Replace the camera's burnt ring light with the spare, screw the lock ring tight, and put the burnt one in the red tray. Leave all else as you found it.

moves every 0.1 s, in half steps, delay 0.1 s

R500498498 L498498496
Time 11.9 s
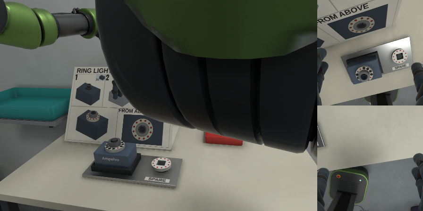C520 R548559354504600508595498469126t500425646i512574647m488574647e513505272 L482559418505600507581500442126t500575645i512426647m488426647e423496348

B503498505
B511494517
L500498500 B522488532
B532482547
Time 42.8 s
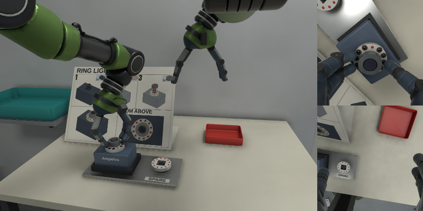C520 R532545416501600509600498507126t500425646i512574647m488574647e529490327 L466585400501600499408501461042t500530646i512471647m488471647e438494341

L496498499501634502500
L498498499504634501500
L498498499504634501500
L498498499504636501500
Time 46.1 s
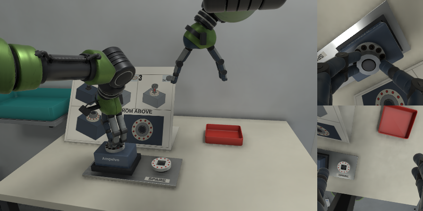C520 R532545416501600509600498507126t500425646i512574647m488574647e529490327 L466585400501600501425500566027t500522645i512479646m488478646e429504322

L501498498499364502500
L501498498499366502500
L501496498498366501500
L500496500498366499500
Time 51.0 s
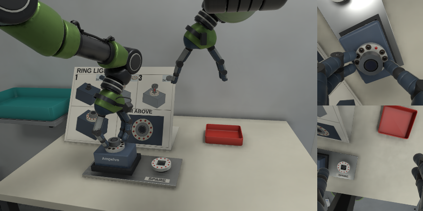C520 R532545416501600509600498507126t500425646i512574647m488574647e529490327 L466585400501600499418500443043t500531646i512471647m488471647e439492344

L496496499503634503500
L496498499503634503500
L498498499504634501500
L498498501502634501500
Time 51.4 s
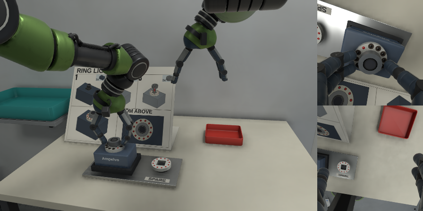C520 R532545416501600509600499507126t500425646i512574647m488574647e529490327 L466585400500600499402501522043t500531646i512471647m488471647e435500331

L498498499502636501500
L498498499504636501500
L498500499504634499500
L498498499504634499500
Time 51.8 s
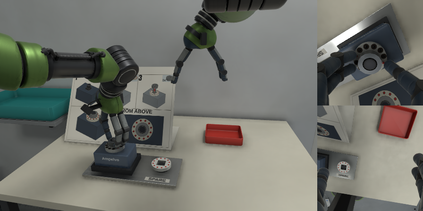C520 R532545416501600509600499507126t500425646i512574647m488574647e529490327 L466585400500600499451501587043t500531646i512471647m488471647e425506319

L500498500502626499500
L500498500503616497500
L499498502503600497500
L499498502503564497500
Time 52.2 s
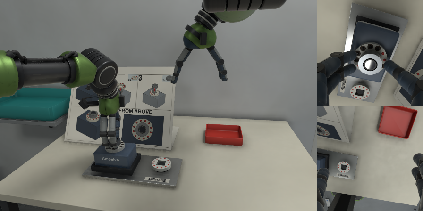C520 R532545416501600509600498507126t500425646i512574647m488574647e529490327 L466585400500600499522501598043t500531646i512471647m488471647e418508312

hold
L500498500502508499500
hold
hold
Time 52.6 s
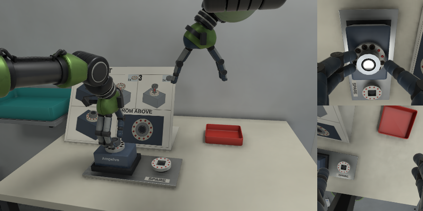C520 R532545416501600509600498507126t500425646i512574647m488574647e529490327 L466585401500600500534499594043t500531646i512471647m488471647e418508311

Lt500495500i500506499m500505500
Lt500491500i500508499m500508500
Lt500496499i500504499m500503499
Lt500498500i500501500m500502500
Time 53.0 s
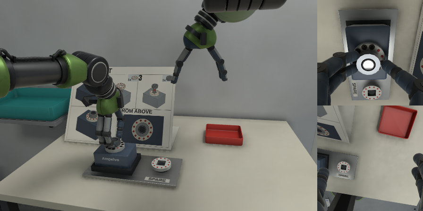C520 R532545416501600509600498507126t500425646i512574647m488574647e529490327 L466585401500600501534499594033t500525646i512475647m488475647e417508311

L501498498500498500500t500495500i500499500m500499500
Lt500496500
Lt500495500
L499500498500496500500t500497499i500504499m500504499
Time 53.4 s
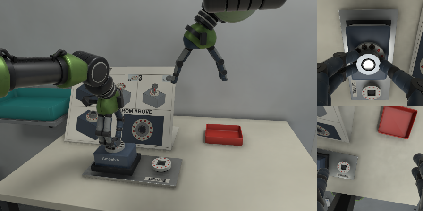C520 R532545416501600509600498507126t500425646i512574647m488574647e529490327 L466585401500600500533499594031t500522646i512474647m488474647e418508311

L499500498500480500500t500492497i500509498m500508498
L499500496500458500500t500486494i500514496m500513496
L499498496500428500500i500512497m500511497
L499498498500404500500t500486495i500512497
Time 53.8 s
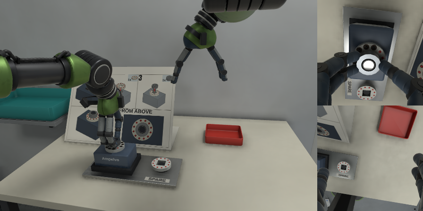C520 R532545416501600509600498507126t500425646i512574647m488574647e529490327 L466585401500600500512500599027t500522645i512477646m488477646e419508312

L499498498500384500500i500511497
L499498498500372500500
L499496498502368501500
L499496498501366502500
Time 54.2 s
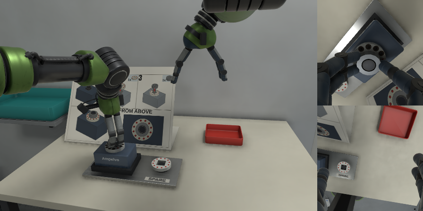C520 R532545416501600509600498507126t500425646i512574647m488574647e529490327 L466585401501600500441501581027t500521645i512477646m488477646e426506319

L501496498499366502500
L501496498499364502500
L501496498498364501500
L499496498498364499500
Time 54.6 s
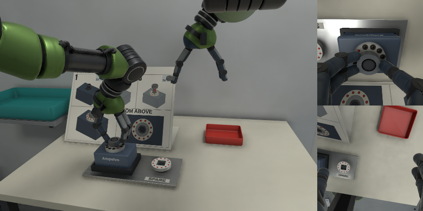C520 R532545416501600509600498507126t500425646i512574647m488574647e529490327 L466585400500600501401500511027t500521645i512477646m488477646e435499332

L499496498498366499500
L500496500498366499500
L501496498498366501500
L499496498498364499500
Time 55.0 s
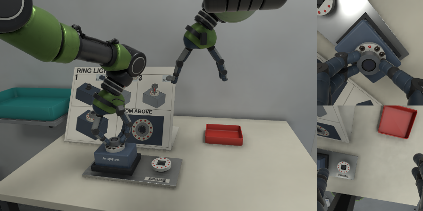C520 R532545416501600509600498507126t500425646i512574647m488574647e529490327 L466585400500600501425500434027t500521645i512478646m488477646e439492344

L499496498498364499500
L498496499499364498500
L498496499499364498500
L498496499501364498500
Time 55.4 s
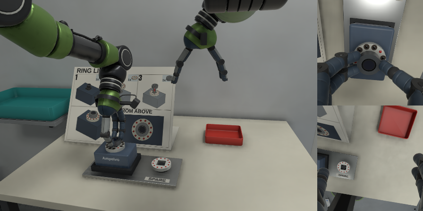C520 R532545416501600509600499507126t500425646i512574647m488574647e529490327 L467585400499600500498500400027t500521645i512477646m488477646e433492346

L498496499501366498500
L498498499501366498500
L500498500501364498500
L498498499501364496500
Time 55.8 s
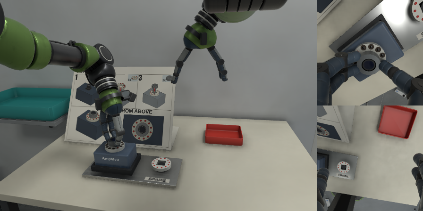C520 R532545416501600509600499507126t500425646i512574647m488574647e529490327 L467585400498600500572501431027t500521645i512477646m488477646e425500336

L498496499501364496500
L498496499501364496500
L499496498501364498500
L497496497502366499500
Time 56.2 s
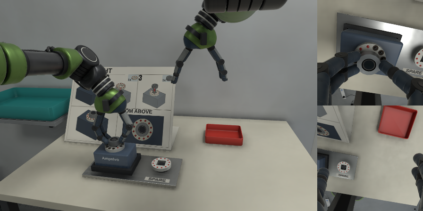C520 R532545416501600509600499507126t500425646i512574647m488574647e529490327 L467585401499600499600501507027t500521645i512477646m488477646e419506322

L497496497502372499500
L499496498504384499500
L498494499504400499500
L500492500504434499500
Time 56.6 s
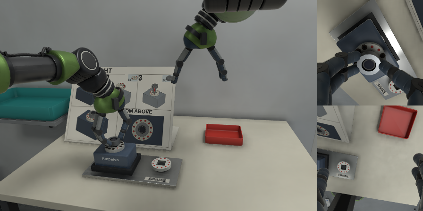C520 R532545416501600509600498507126t500425646i512574647m488574647e529490327 L466584401500600499570501572027t500521645i512478646m488477646e417508313

L501488498
hold
L499494498
hold
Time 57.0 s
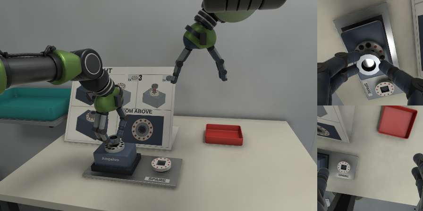C520 R532545416501600509600498507126t500425646i512574647m488574647e529490327 L466583401500600500559500581027t500521645i512477646m488477646e417508311

hold
R479506486508498500500t500505500i500495500m500495500 L499476498
R457516474516494500500t500512500i500488500m500488500 L494456498
R429528457526488503500 L476450496
R409534448534486503500t500511499i500490499m500490499 L453460491
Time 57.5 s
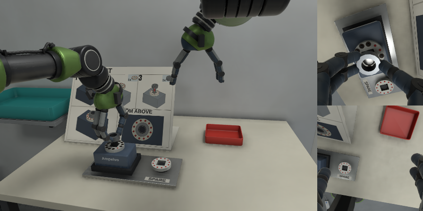C520 R527547414500599515600498509115t500433646i512565647m488565647e526496320 L466579401500600500559500581027t500521645i512477646m488477646e415509309

R398540443538484504500t500511500i500489500m500489500 L420482488
R392542441543484504500t500511500i500489500m500489500 L394504485
R394544442543484504500t500512500i500488500m500488500 L380520483
R394546441543484504500t500503500i500500499m500500499 L378532483
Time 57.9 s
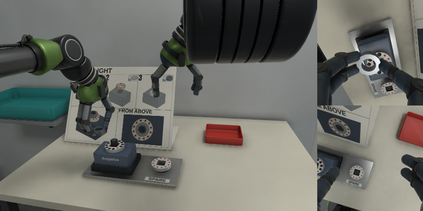C520 R509554405496592538598497518089t500446646i512553647m488553647e519506298 L451576399500600500559499581027t500521645i512477646m488477646e411510302

R396544442540484505500t500508500i500494500m500494500 L392550485
R398544443540484505500t500503500i500497500m500497500 L412572488
R405544447542484505500t500504500i500495500m500495500 L446592493
R413542453542484505500t500506500i500495500m500495500 L472602494
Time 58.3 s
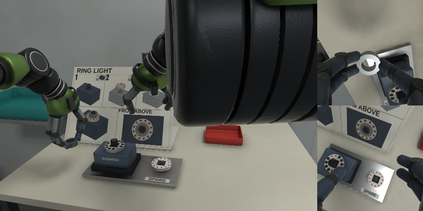C520 R490562396490580559596493526077t500453646i512547647m488547647e516509279 L433586397501600500559499581027t500521645i512477646m488477646e410510300

R427538463542484505500t500517498i500487499m500487499 L490594497
R441536473538484504500t500505500i500496500m500496500 L497576497
R442544486526488503500t500496500i500501500m500501500 L501552498
R438556497514494502500 L501532498
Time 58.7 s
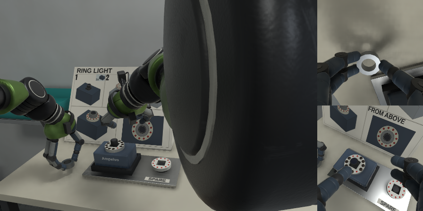C520 R477568390481563575594488533059t500463645i512539646m488539646e517510271 L431602396500600500559500581027t500521645i512477646m488477646e410509305

R444558516i500504500m500504500 L501516498
R460554524
R478534521
hold
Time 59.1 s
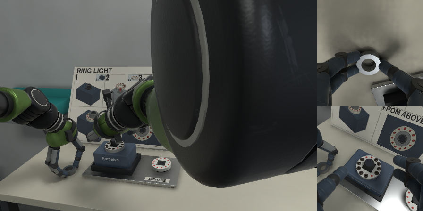C520 R468577392480560578593487534071t500456646i512543646m488543646e515510277 L431606396500600500559500581027t500521645i512477646m488477646e410509306

hold
hold
hold
hold
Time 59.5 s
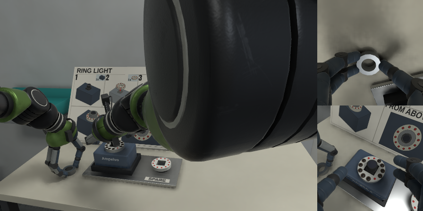C520 R467579394480560578593487534071t500455646i512544646m488544646e514509280 L431606396500600500559500581027t500521645i512477646m488477646e410509306

hold
R501498498
hold
hold
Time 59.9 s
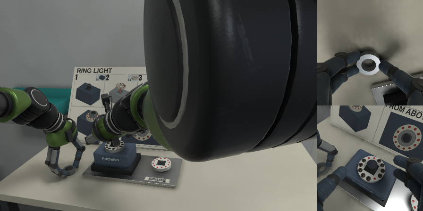C520 R467579394480560577593487534071t500455646i512544646m488544646e514509279 L431606396500600500559500581027t500521645i512477646m488477646e410509306

R498508508 Lt500489497i500509498m500507499
R497520520 Lt500496499i500503499m500502500
R494528528 Lt500501500i500499500m500499500
R495528526 Lt500502500i500498500m500498500
R495524517 Lt500503500i500497500m500497500
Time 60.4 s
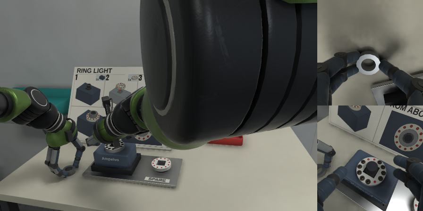C520 R466582397480560578593487534071t500455646i512544646m488544646e513509284 L431606396500600500559500581029t500522645i512476646m488476647e410509306

R497520510 Lt500504500i500496500m500496500
R499518502 Lt500510500i500491500m500491500
R500516500 Li500494500m500493500
Lm500496500
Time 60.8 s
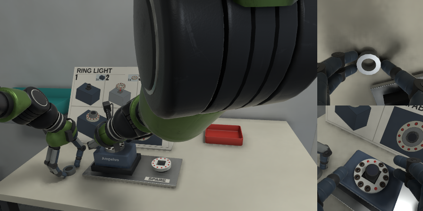C520 R466587400480560578593487534071t500455646i512544646m488544646e512508289 L431606396500600500559500581039t500527645i512471647m488471647e410509306

R500504500
Li500499500
Rt500499500
hold
hold
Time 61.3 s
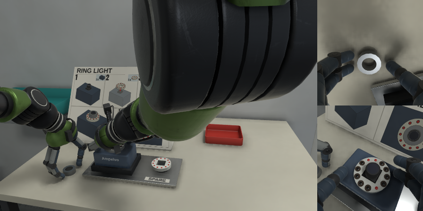C520 R466588400479560577593488534071t500455645i512544646m488544646e512508291 L431606396500600500559500581049t500534645i512467647m488467647e410509306

hold
Rt500508500i500491500m500491500 Lt500509500i500492500m500491500
Rt500512500i500488500m500488500 Lt500512500i500489500m500489500
Rt500512500i500488500m500488500 Lm500490500
Rt500504500i500498500m500498500
Ri500501500m500498500
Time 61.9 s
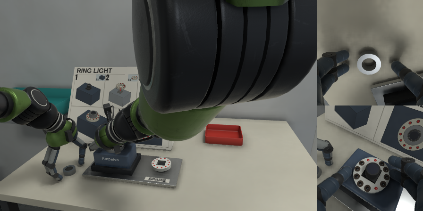C520 R466588400479560577593488534052t500465645i512533646m488536647e512508291 L431606396500600500559500581070t500544645i512458647m488458647e410509306

Rt500504499i500498499m500494499
Rt500510498i500493499m500490499
hold
R501494498t500512498i500491499m500486498
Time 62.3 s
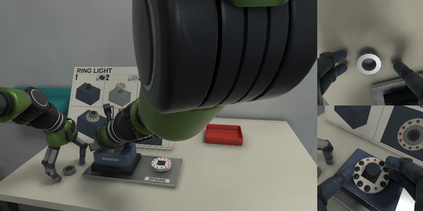C520 R466588400480560578593488534049t500467645i512530646m488536646e512508291 L431606396500600500559500581072t500545645i512457647m488457647e410509306

R503484497t500512498i500493499m500485498
R502466499m500484498 L501484498
R502448499t500512498i500496500m500483498 L501460498
R507436496t500511498i500498500m500482497 L501430498
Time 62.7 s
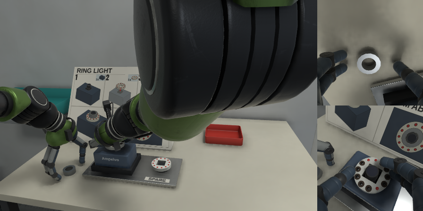C520 R466583400480560577593488534044t500469645i512523645m488538647e512508288 L431603396500600500559500581072t500545645i512457647m488456647e410509305

R519432493 L501408498
R545438486 L507396498
R580454481 L518392497
R606470476 L542404497498504499500
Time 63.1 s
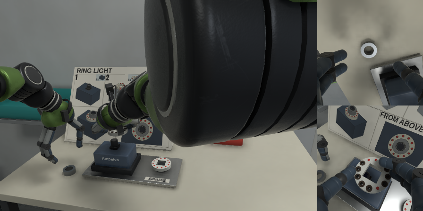C520 R473572398480560577593487534043t500469645i512522645m488538647e515509280 L432586396500600501559499581072t500545645i512456647m488456647e409510298

R621476473 L572426495498512499500
R627478477 L599454496500518500500
R631476484 L616476495500520500500
R629476500500504500500 L622492494500520500500
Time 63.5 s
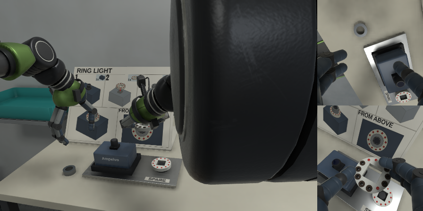C520 R495568394479560577593488534043t500469645i512522645m488538647e517510274 L447576396500600500566500575072t500545645i512456647m488456647e410510300

R625472520500510500500 L624498493498520499500
R617470541500518500500 L624500493499520498500
R610468560499524498500 L624498493501520498500
R602466572499528498500 L624498495501520498500
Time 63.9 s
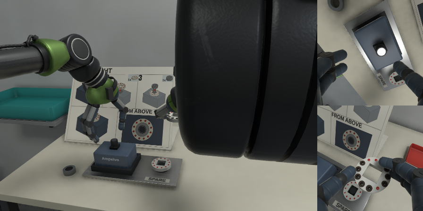C520 R515564398484560579595488528043t500469645i512522645m488538647e518510277 L467576395500600500574500567072t500545645i512456647m488456647e413509306

R596464581501528498500 L624498495501520498500
R593464584500526500500 L618504493501522498500
R592464586500526500500 L610516493501522498500
R592464586500526500500 L591534494501518498500
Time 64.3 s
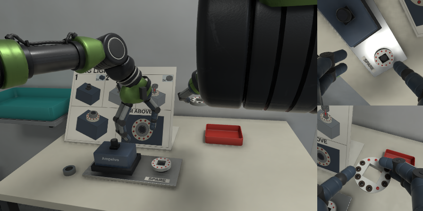C520 R535557415499560580599488510043t500469645i512522645m488538647e524507292 L491577394500600500583500556072t500545645i512456647m488456647e424507317

R591464585501526498500 L566556495
R589464585501526498500 L538566496
R583464581501526498500 L519566497
R571470567500522500500 L507548498
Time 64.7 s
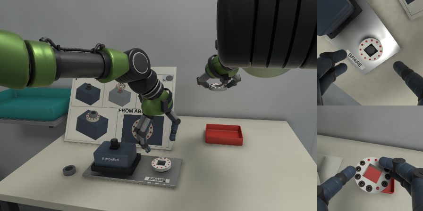C520 R552552431512560579599488494043t500469645i512522645m488538647e530502306 L501588394500600500585500552072t500545645i512456647m488456647e432503323

R551478549500516500500 L499526498
R530486527
L497500497500500500500
R502494501
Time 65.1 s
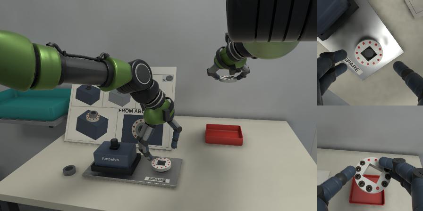C520 R559549437517560578598488488043t500469645i512522645m488538647e534499312 L501591394500600500585500552072t500545645i512456647m488456647e433503324

hold
hold
hold
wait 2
R494498498
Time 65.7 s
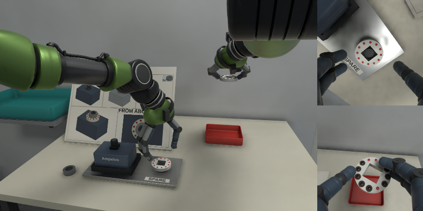C520 R559549438517560578598488487043t500469645i512522645m488538647e534498313 L501591394500600500585500552072t500545645i512456647m488456647e433503324

hold
hold
hold
L498516499
L498534499
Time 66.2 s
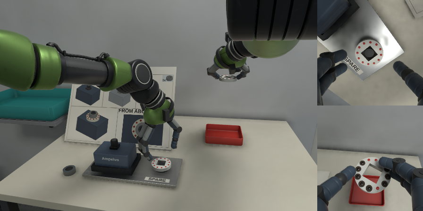C520 R559549438517560578598488488043t500469645i512522645m488538647e534498313 L501591394500600500585500552072t500545645i512456647m488456647e433503324

L498544499
L498540499
L499532498
L499522498
